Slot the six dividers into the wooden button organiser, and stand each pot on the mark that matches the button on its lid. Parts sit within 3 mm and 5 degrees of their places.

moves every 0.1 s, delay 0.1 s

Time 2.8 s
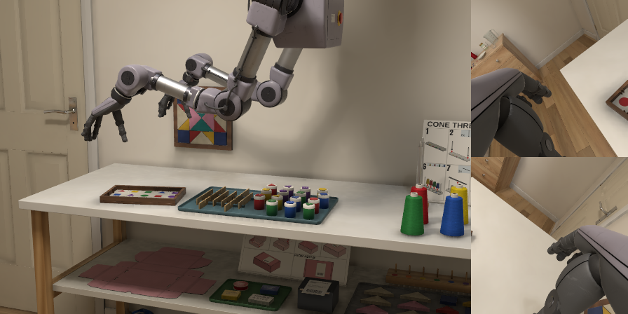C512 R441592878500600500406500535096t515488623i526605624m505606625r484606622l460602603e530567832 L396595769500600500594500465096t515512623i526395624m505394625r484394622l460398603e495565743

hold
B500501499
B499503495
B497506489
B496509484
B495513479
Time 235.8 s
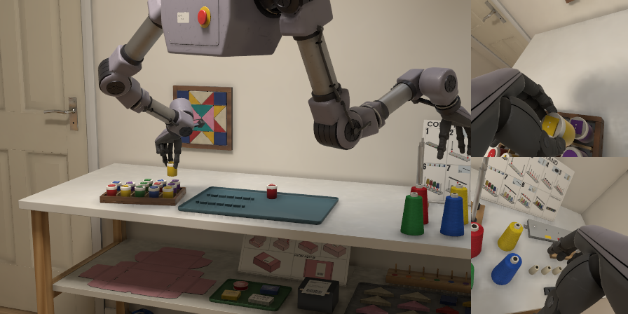C512 R643592687500600500580500560096t515488623i526605624m505606625r484606622l460602603e556567637 L440627821500600500552500415031t515477625i522431626m505431625r488458556l472460551e408545740

L449500515501497500500
L451500515500497500500
L454500514500497500500
L461501511500497501500
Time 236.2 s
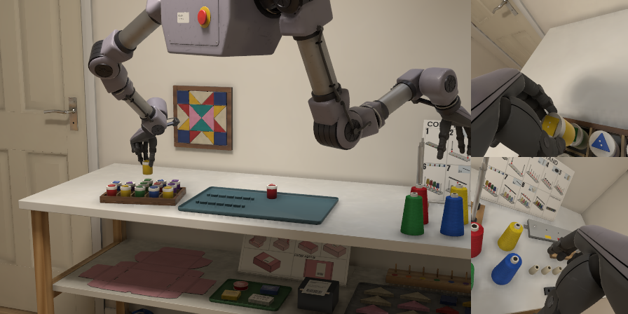C512 R643592687500600500580500560096t515488623i526605624m505606625r484606622l460602603e556567637 L418627828500600500556500417031t515477625i522431626m505431625r488458556l472460551e401533746

L473507507500498501500
L485512505
L494509501
L499503500
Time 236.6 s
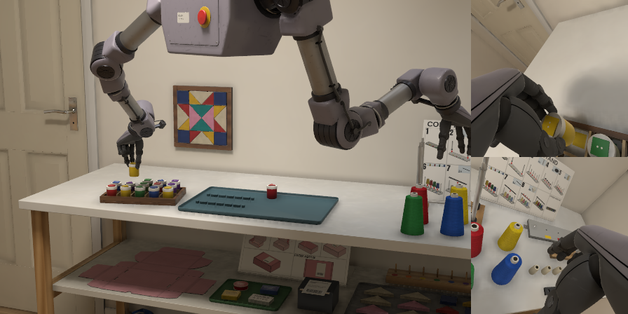C512 R644592687500600500580500560096t515488623i526605624m505606625r484606622l460602603e556567637 L407631831500600500558500419031t515477625i522431626m505431625r488458556l472460551e403534746

hold
L501500500
L500502499
L500510500500498500500t503487497m500505499r500499500
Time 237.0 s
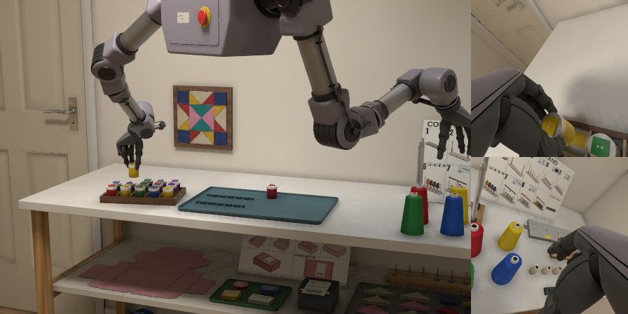C512 R643592687500600500580500560096t515488623i526605624m505606625r484606622l460602603e556567637 L407631831500600500558500418031t515477625i522431626m505431625r488458556l472460551e403535746

L501519500500497500500
L501525499500497500500
L500525499500498500500
L500520499
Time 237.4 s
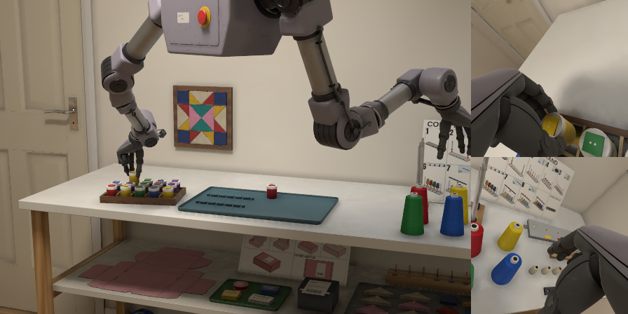C512 R643592687500600500580500560096t515488623i526605624m505606625r484606622l460602603e556567637 L407640831500600500561500421030t516476625i522431626m505431625r488457556l472460551e410544744

L500514500
L500507500
hold
hold
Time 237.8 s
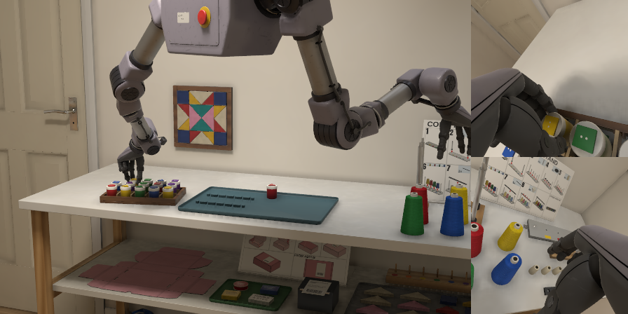C512 R643592687500600500580500560096t515488623i526605624m505606625r484606622l460602603e556567637 L407645831500600500561500421030t516476625i522431626m505431625r488457556l472460551e417550744

Lt500487497
hold
hold
hold
Lt501493499i500504499m500502499
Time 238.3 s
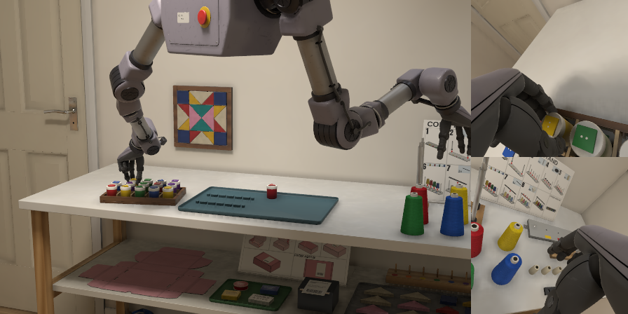C512 R643592687500600500580500560096t515488623i526605624m505606625r484606622l460602603e556567637 L407645831500600500561500421030t515476625i522431626m505431625r488457556l472460551e417550744

Lt501500500i500500501m500501500
Lt500501500i500499500m500499500
hold
L500501500t500501500i500499500m500499500
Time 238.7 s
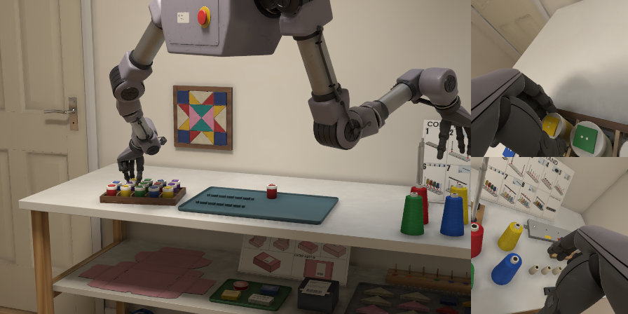C512 R643592687500600500580500560096t515488623i526605624m505606625r484606622l460602603e556567637 L407645831500600500561500421034t515478625i523430626m505430625r488457556l472460551e417550744

Li500499500m500499500
Lt500505500i500495500m500495500
Li501494500m500494500r500502504l500501504
Lm500496500r500503506
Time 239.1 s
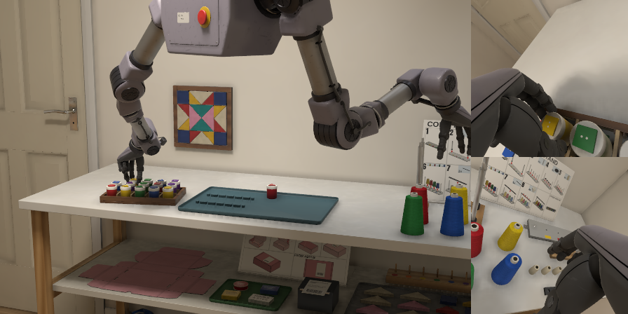C512 R643592687500600500580500560096t515488623i526605624m505606625r484606622l460602603e556567637 L407645831500600500561500421040t515481625i523426626m505426625r488457556l472460551e417550744

Lt500501500i500498500r500503507l500501504
Lr500501506l500501504
Ll500501504
L500493500l500501504
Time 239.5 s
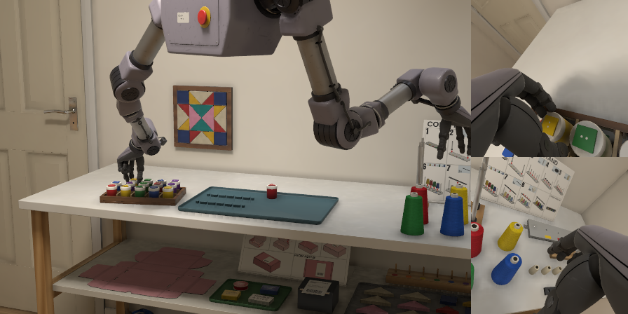C512 R643592687500600500580500560096t515488623i526605624m505606625r484606622l460602603e556567637 L407645831500600500561500421045t515483625i523423626m505424625r489460564l473461556e417550744

L500481500r500500501
L504475500500503500500
L515478498500509500500
L528485495500514500500
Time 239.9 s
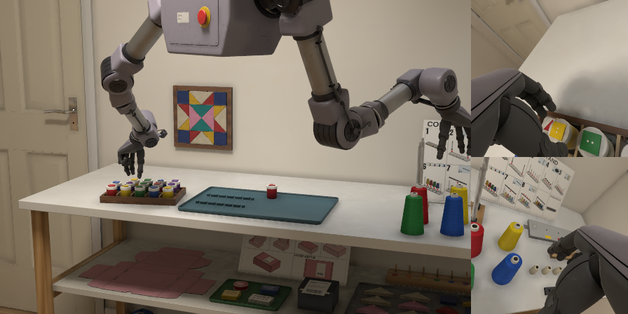C512 R643592688500600500580500560096t515488623i526605624m505606625r484606622l460602603e556567637 L409637831500600500558500419045t515483625i523423626m505424625r489460566l473462559e410544744

L537492494500517499500
L543497494500518499500
L543500493499518500500
L544501493499519500500
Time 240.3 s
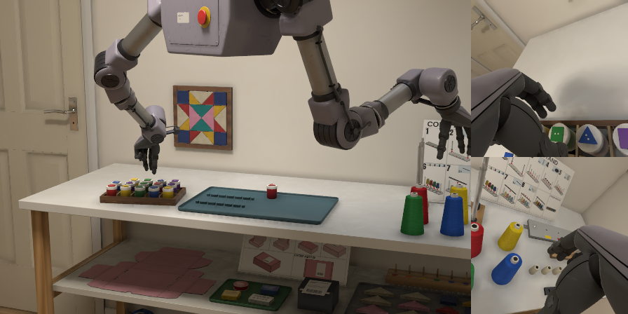C512 R643592688500600500580500560096t515488623i526605624m505606625r484606622l460602603e556567637 L426634828500600500536500407045t515483625i523423626m505424625r489460566l473462560e405540742

L544500494500519500500
L545500493500519499500
L543500493500519499500
L544500493500519499500
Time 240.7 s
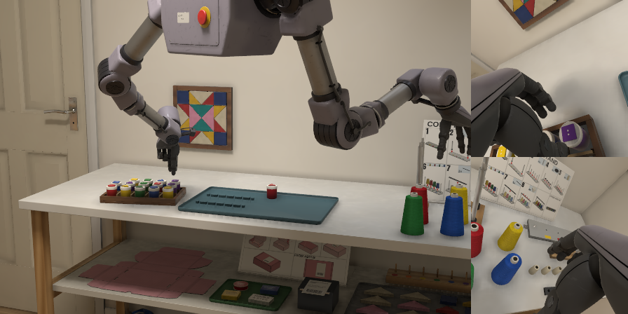C512 R643592687500600500580500560096t515488623i526605624m505606625r484606622l460602603e556567637 L445634825500600500507500400045t515483625i523423626m505424625r489460566l473462560e408545740

L545500493500518500500
L544500493500518500500
L544500494500519499500
L543500494500519500500
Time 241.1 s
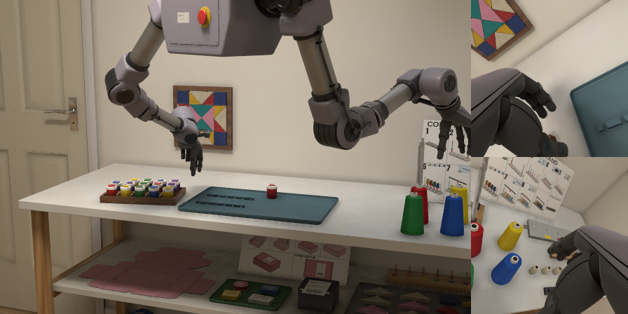C512 R644592687500600500580500560096t515488623i526605624m505606625r484606622l460602603e556567637 L465634822500600500479500402045t515483625i523423626m505424625r489460566l473462560e414551737

L544500493500519500500
L544500493499518500500
L544500493499519500500
L543499494500519500500
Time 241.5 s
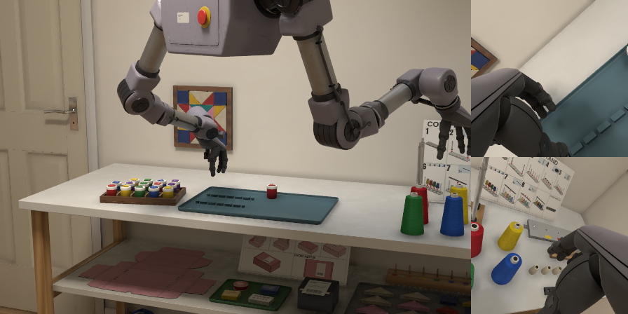C512 R644592687500600500580500560096t515488623i526605624m505606625r484606622l460602603e556567637 L484634819500600500452500412045t515483625i523423626m505424625r489460566l473462560e424558736

L544499493500519499500
L544500493500519499500
L543500493500518500500
L544500494500519500500
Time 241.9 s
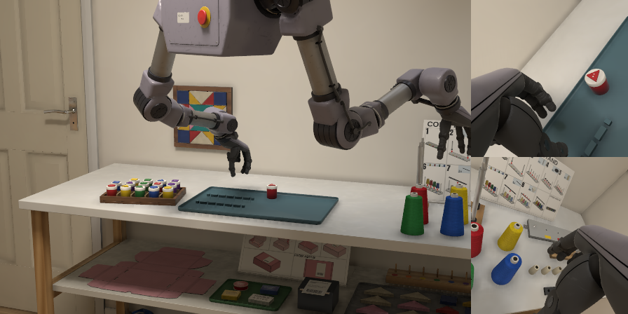C512 R643592687500600500580500560096t515488623i526605624m505606625r484606622l460602603e556567637 L504634816500600500429500429045t515483625i523423626m505424625r489460566l473462560e436563737

L544500494500519500500
L542500494500518500500
L540502493500517500500
L530507495500514500500
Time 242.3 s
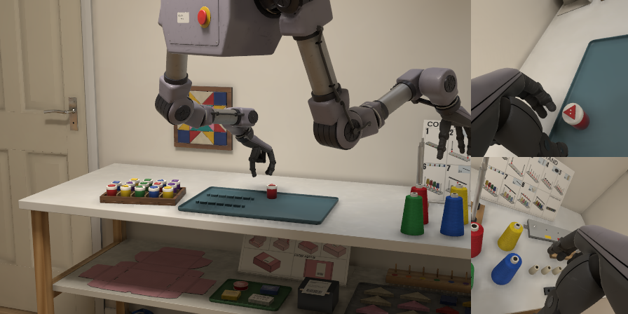C512 R644592687500600500580500560096t515488623i526605624m505606625r484606622l460602603e556567637 L523634813500600500412500452045t515483625i523423626m505424625r489460566l473462560e452566739

L517514497500510500500
L508515499500506500500
L502508500500503500500
hold
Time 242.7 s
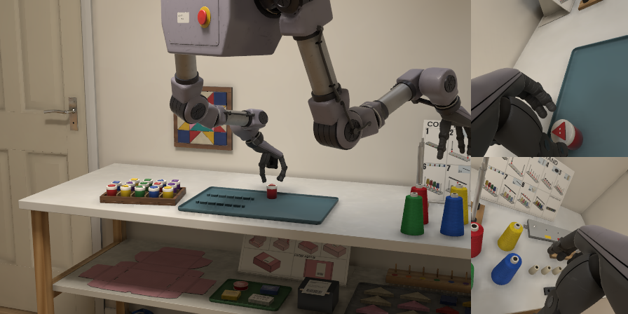C512 R643592687500600500580500560096t515488623i526605624m505606625r484606622l460602603e556567637 L530639811500600500407500464045t515483625i523423626m505424625r489460566l473462560e463566741

L500499500
hold
L500504500
L499511501
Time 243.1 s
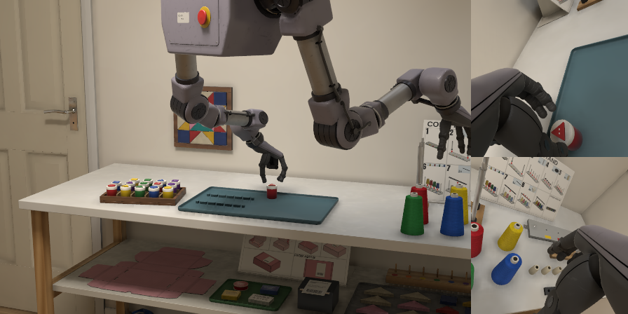C512 R643592687500600500580500560096t515488623i526605624m505606625r484606622l460602603e556567637 L530639811500600500406500465045t515483625i523423626m505424625r489460566l473462560e463566742

L500514501500501500500
L500514500
L500510500
hold
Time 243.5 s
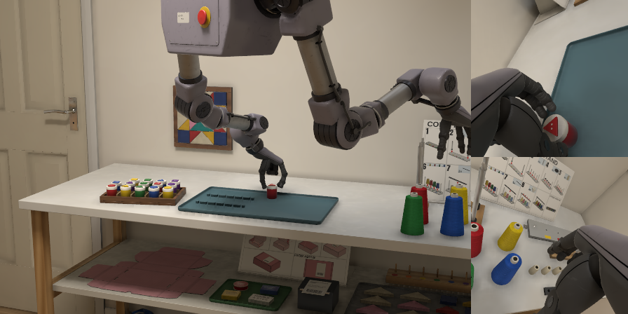C512 R644592687500600500580500560096t515488623i526605624m505606625r484606622l460602603e556567637 L530645812500600500406500465045t515483625i523423626m505424625r489460566l473462560e466565743

hold
Lt500497500i500504500m500502500
Lt500494500i499507500m500505500
Li499508500m500505500
Lt500494500i499508500m500505500
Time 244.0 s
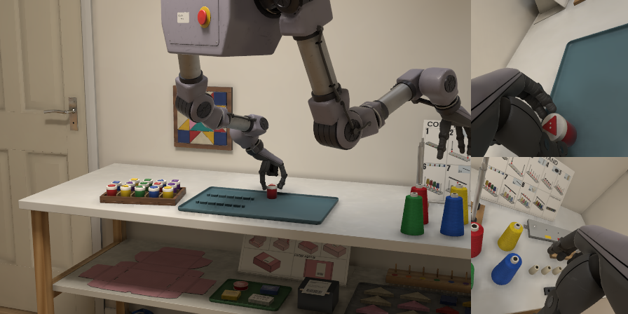C512 R643592687500600500580500560096t515488623i526605624m505606625r484606622l460602603e556567637 L530646812500600500406500465039t515481625i523427626m505426625r489460566l473462560e467565743

Lt500498500m500505500
Lt500499499i500503499m500505500
Li500502499m500506500
Lt501493499i499506499m500501500
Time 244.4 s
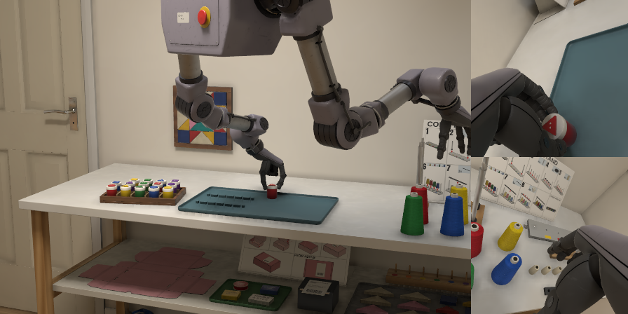C512 R643592687500600500580500560096t515488623i526605624m505606625r484606622l460602603e556567637 L530645812500600500406500465033t515480625i522432626m505432626r489460566l473462560e467565743

Lt501487498i499508499m500501499r500500499l500500498
Lt501486498m500502498r500500497
L500498500t501488498i499508498l500500497
L500488500r500500497
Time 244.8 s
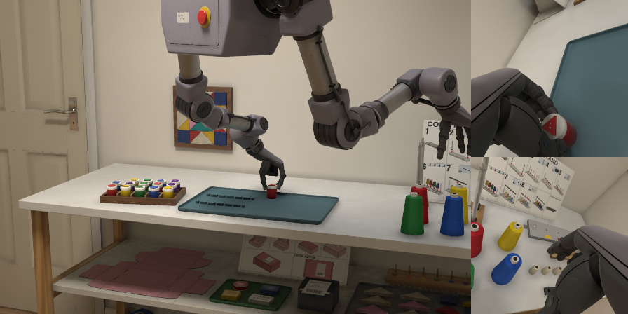C512 R643592687500600500580500560096t515488623i526605624m505606625r484606622l460602603e556567637 L530645812500600500406500465031t514478625i522432626m505432625r489460564l473462558e467565743

L500476500t502488498m500504499r500500497l500500498
L500467501500499500500
L498464501500497500500r500500497l500500498
L490472502500493500500t502486497i499509497l500500498
